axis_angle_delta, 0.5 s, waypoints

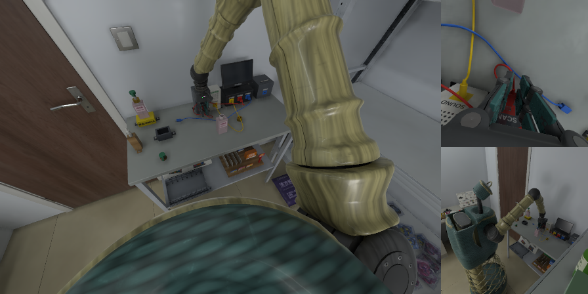R 817 -173 54, 1 0 -100, -6 100 0, 16. Base. Head -20 52. Camera 120 -26 614, 58 -21 -79, -34 -94 0

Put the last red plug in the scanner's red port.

position: 0.4 0.0 0.1; rotation: -0.02 -1.00 0.04 0.6; gripper: 0.0
base: 0.0 0.0 0.0
head: 0.7 -0.8
